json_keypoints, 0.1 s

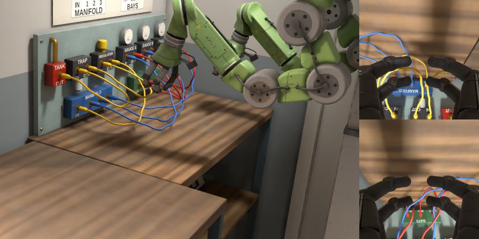R 430 -200 139, 31 0 -95, 0 100 0, 23, tips 19 -19 131, 18 19 131, -18 19 130, -18 -19 131. L 481 206 171, 30 -2 -96, 0 100 -2, 23, tips 19 20 131, 18 -19 131, -18 -20 131, -18 19 131. Base. Camera -221 1525 589, 40 -86 -32, -89 -45 9
{"right": {"points": [393.4, -199.9, 253.6, 430.0, -221.4, 139.4, 430.2, -178.8, 139.4], "thumb": [18.6, -19.2, 130.8], "index": [18.4, 19.5, 130.5], "middle": [-18.4, 18.7, 130.3], "ring": [-18.4, -19.2, 131.0]}, "left": {"points": [445.8, 208.2, 285.5, 481.3, 227.6, 170.5, 481.4, 185.0, 171.3], "thumb": [18.6, 19.5, 130.9], "index": [18.4, -19.1, 130.7], "middle": [-18.4, -19.6, 130.6], "ring": [-18.4, 19.4, 130.8]}, "base": [0.0, 0.0, 0.000]}

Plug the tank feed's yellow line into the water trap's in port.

{"right": {"points": [393.2, -199.8, 253.6, 429.9, -221.4, 139.4, 430.1, -178.6, 139.4], "thumb": [18.8, -20.0, 130.7], "index": [18.4, 20.0, 130.4], "middle": [-18.4, 18.6, 130.3], "ring": [-18.4, -19.1, 131.1]}, "left": {"points": [406.6, 201.0, 260.8, 442.9, 221.9, 146.4, 442.8, 179.3, 146.5], "thumb": [18.5, 20.1, 131.1], "index": [18.4, -19.4, 130.6], "middle": [-18.4, -19.3, 130.5], "ring": [-18.4, 19.7, 130.8]}}
